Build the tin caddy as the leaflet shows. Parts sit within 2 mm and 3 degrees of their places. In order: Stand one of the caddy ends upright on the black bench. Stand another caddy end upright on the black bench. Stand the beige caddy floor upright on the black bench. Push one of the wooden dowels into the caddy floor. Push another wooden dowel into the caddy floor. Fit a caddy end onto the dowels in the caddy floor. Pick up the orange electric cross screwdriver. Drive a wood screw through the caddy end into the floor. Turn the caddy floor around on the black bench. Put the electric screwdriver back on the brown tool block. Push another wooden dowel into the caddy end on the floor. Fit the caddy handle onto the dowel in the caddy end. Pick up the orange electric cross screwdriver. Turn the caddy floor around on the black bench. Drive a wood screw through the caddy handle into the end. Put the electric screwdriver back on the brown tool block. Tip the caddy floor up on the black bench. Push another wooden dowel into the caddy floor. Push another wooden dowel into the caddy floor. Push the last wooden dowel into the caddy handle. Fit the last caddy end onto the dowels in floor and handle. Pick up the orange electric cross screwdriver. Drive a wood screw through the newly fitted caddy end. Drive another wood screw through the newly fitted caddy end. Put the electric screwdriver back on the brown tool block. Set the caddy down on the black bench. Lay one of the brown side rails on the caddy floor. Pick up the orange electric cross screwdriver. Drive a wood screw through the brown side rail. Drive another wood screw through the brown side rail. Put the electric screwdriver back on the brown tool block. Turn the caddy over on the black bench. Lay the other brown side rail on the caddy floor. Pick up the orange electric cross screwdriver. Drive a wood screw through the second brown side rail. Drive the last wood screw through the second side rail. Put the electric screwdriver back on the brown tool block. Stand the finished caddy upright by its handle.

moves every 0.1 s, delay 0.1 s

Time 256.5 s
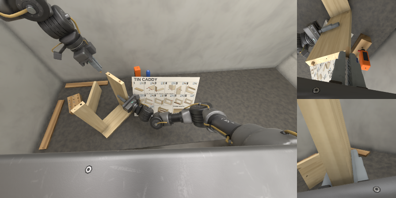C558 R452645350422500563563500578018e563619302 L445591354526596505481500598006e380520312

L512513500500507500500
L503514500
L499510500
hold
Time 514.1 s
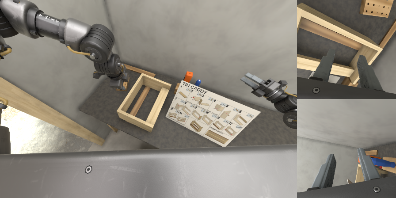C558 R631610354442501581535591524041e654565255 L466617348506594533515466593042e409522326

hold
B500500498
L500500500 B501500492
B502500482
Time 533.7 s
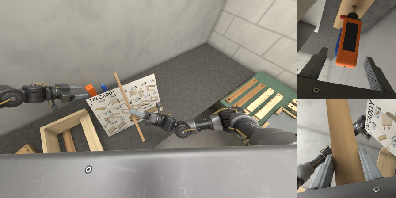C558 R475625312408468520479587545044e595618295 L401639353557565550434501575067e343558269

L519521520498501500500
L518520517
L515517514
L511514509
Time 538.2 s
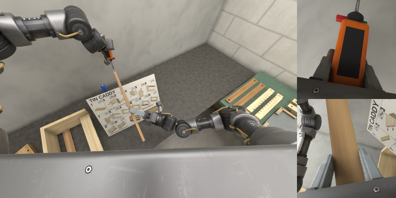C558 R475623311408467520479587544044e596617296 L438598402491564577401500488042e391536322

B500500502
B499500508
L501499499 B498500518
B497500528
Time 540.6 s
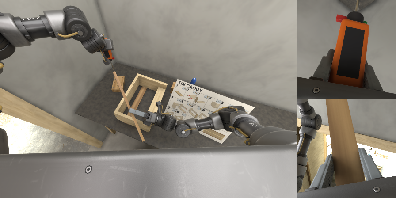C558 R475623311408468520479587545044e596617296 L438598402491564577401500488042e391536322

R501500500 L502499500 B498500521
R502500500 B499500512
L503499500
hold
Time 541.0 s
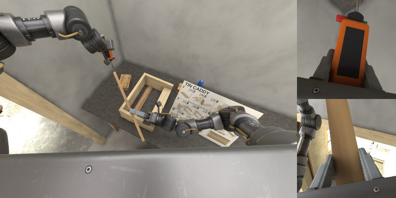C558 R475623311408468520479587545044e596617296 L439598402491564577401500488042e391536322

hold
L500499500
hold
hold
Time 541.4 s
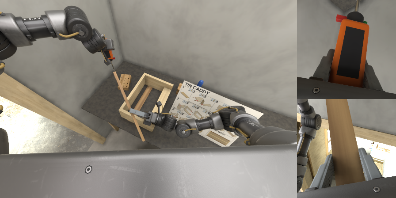C558 R475623311408468520479587544044e596617296 L439598402491564577401500488042e391536322

hold
L501509507500498500500
L500522515500495500500
L500538526500492500500
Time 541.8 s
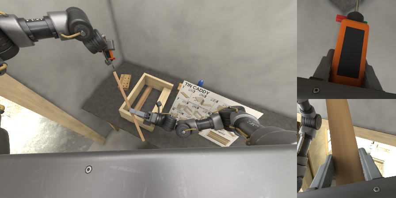C558 R475623311408468520479587545044e596617296 L439602405489564576401500485042e394539324

L500548534500489500500e536532517
L501555538500488500500e546536517
L501554536500488500500e551538514
L501549528500491500500e546537509
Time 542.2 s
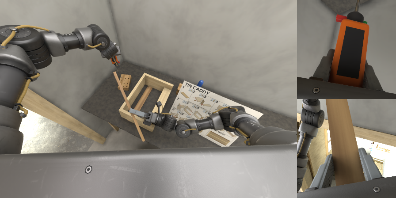C558 R475623311408468520479587544044e596617295 L439623419477564573405500470042e411553329

L501541518500494500500
L500529508
R499500500500501499500 L500520502
R499503506499504494500 L500509500
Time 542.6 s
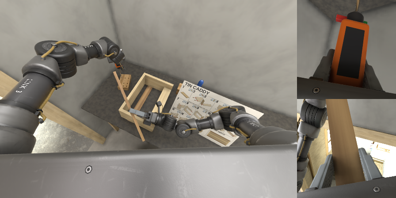C558 R475623311408468520480587544044e596617296 L439636425473564572406500465042e421563330

R500508514497509487500
R502513524494515479500
R503518530492520472500 L500499499
R504519534492522469500e496491511
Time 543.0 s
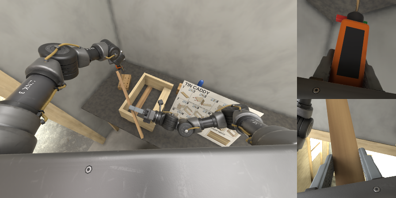C558 R475628320408495539511592538044e598614297 L439637425473564572406500465042e421564330

R505520534492523468500e485493515
R506520534491523467500
R508520534491524467500
R509519533491523467500
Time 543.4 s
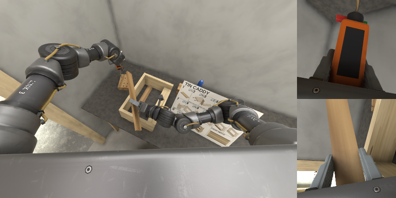C558 R478636334433538563559579515044e590612304 L439637425473564572406500465042e421564330

R510518532492523468500
R511516532492524467500 L500498499
R511516531491524467500
R511515529491523467500
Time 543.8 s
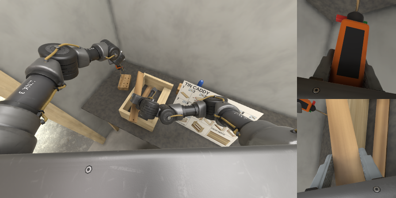C558 R482643347479567571588545483044e570614307 L439637424473564572406500465042e421564330

R511514527492522469500
R508517522493518475500
R505520515495513482500
R502520507498507491500
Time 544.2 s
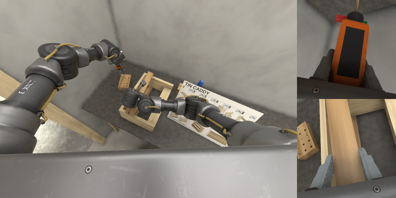C558 R486650355521575563590510457044e550613307 L439637424473564572406500465042e421564330

R501516502
R501509500
R500503499
hold
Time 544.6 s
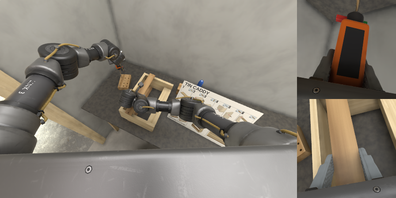C558 R486654356524574562589508455044e548614306 L439637425473564572406500465042e421564330

hold
hold
hold
hold
hold
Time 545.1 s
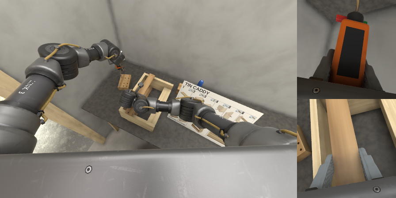C558 R486655356524574562589508456044e548614306 L439637424473564572406500465042e421564330

R501501500500500499500
R501503501
R501504501
R501504501
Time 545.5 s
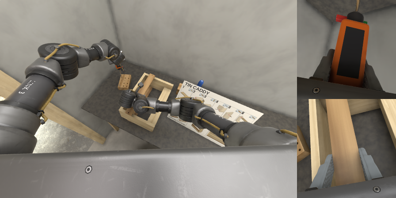C558 R486656357525574562589507456044e548614306 L439637424473564572406500465042e421564330

R501504500
R501503500
hold
hold
hold
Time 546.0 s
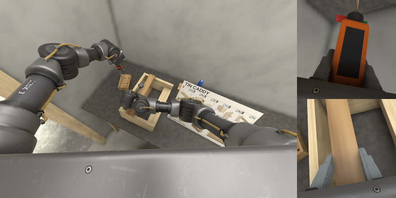C558 R486657357525574562589507455044e547614306 L439637425473564572406500465042e421564330

R500501500500500500524
hold
hold
hold
hold
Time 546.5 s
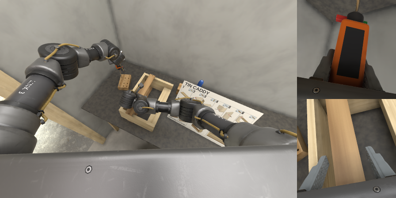C558 R486657357525574562589507455068e547614306 L439637424473564572406500465042e421564330

hold
R499494495
R496485487
R491475483501495500460
R487469484503486499460
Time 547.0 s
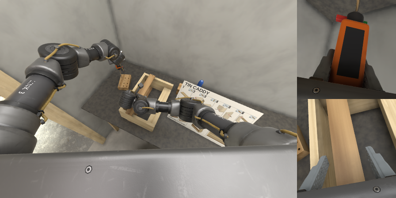C558 R485653354525574562589507456068e547613307 L439637424473564572406500465042e421564330

R486472495505476499460
R486479510507468499460
R487488523508463499460
R487492529509460499463
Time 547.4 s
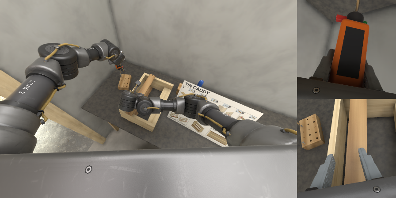C558 R479643354502569572599508490029e557611310 L439637425473564572406500465042e421564330

R487497529509459499500e537517484
R488501528509459499500e532519481
R491509522509463499500e527511487
R493518515507469499500
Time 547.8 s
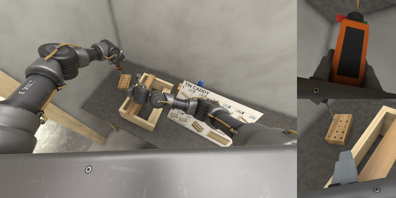C558 R474643366463561570590503544000e570617304 L439637425473564572406500465042e421564330

R496524508505479500500
R499523504502489500500
R500516500
R500508499
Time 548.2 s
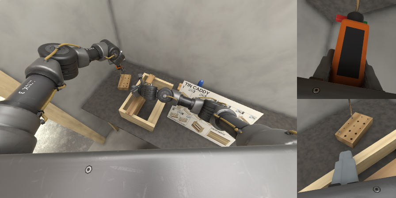C558 R473651368447557562576499565000e573616304 L439637424473564572406500465042e421564330

hold
hold
hold
R500501500
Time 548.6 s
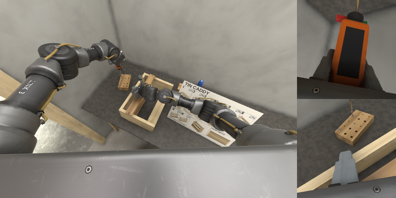C558 R473652368447557562576499566000e573617304 L439637424473564572406500465042e421564330

R500503499
R500504499500500501500
R500505499
R499505500
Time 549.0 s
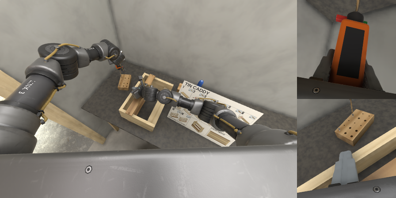C558 R473654369446557562576500565000e573617304 L439637425473564572406500465042e421564330

R497504501
R497504501
R497503501
R497503501
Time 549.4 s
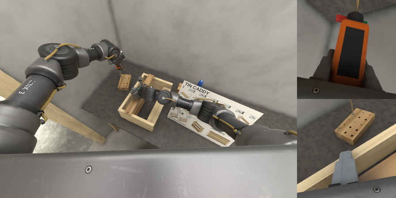C558 R472655369446557562576500565000e572617303 L439637424473564572406500465042e421564330

R497502501
R498503501
R498504501
hold
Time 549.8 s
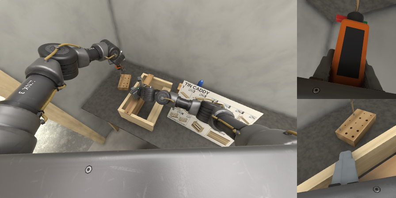C558 R470655370446556562576500566000e571617304 L439637425473564572406500465042e421564331

hold
hold
L500501501
L500503502
L499505502
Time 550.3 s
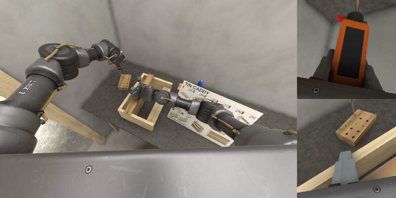C558 R470655370446556562576500566000e570617304 L439638425473564572406500465042e422565331

L499506501
L500506500
L501504500
L500504500500500500500
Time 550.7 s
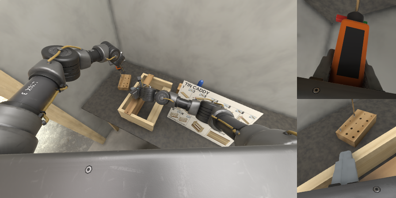C558 R470655370446556562576500566000e570617304 L439639425473564572406500465042e422566331

hold
R501504500
hold
hold
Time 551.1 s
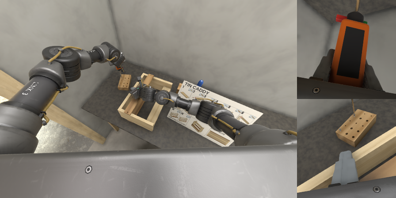C558 R470655370446556562576500566000e570617304 L439640425473564572406500465042e422566331

hold
hold
hold
L500502501
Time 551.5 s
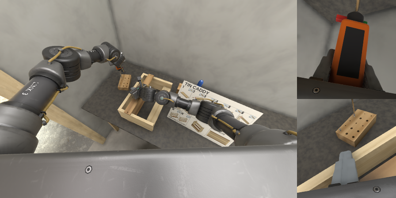C558 R470655370446556562576500566000e570617304 L439640425473564572406500465042e422566331

hold
hold
hold
hold
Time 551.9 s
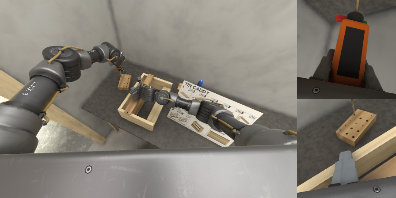C558 R470655370446556562576500566000e570617304 L439640425473564572406500465042e422566331

hold
L500500501
L500496501
L500489501
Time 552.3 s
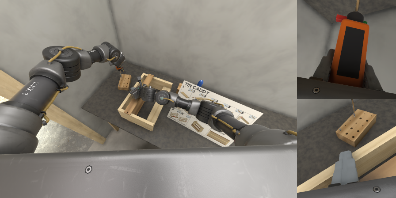C558 R470655370446556562575500566000e571617304 L439639425473564572406500465042e422566330

L500480501
L503471499500501500500
L508466498500504500500e491474502
L525462495500513500500
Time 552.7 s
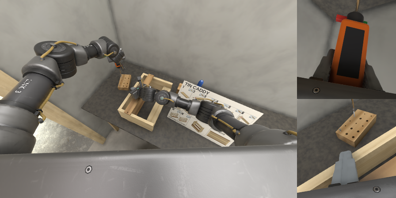C558 R470655370446556562576500566000e571617304 L440629425475564573406500467042e419559331

L543463491500522500500
L556464487500529500500
L562465485500532500500e486471497
L566465484500535500500e490472497
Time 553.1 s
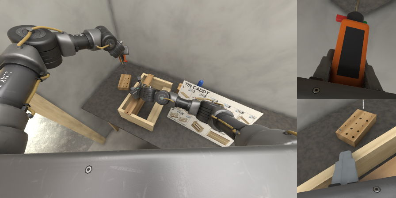C558 R470655370446556562575500566000e571617304 L460615420501564577400500502042e412548330

L567466483500535500500e495475497
L567469482500535499500e501479499
L568473480500536499500e508483501
L570478479500537500500e515489502
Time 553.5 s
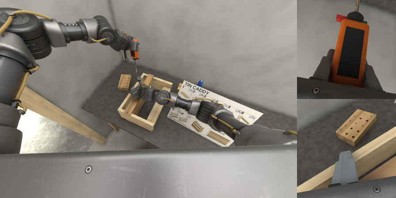C558 R470656370446556562576500566000e571617304 L489602411541564565415500553042e413539330

L568483479500537500500e522495504
L555496482500530500500e521504504
L538506488501521499500e518508504
L520514494500511499500
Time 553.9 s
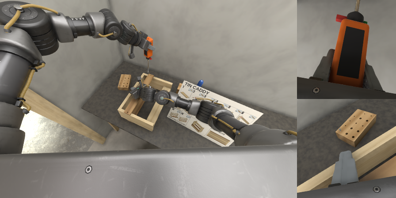C558 R470656370446556562576500566000e570617304 L508601405560564547438500579042e420539331

L507514498
L500509500
hold
hold
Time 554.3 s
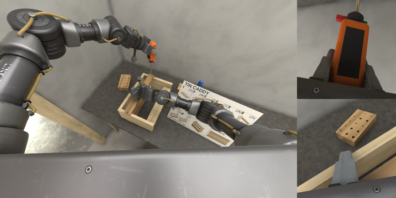C558 R470656370446556562576500566000e571617304 L510605404562564545441500581042e422542332

hold
L501501501
L501503501
L501506501
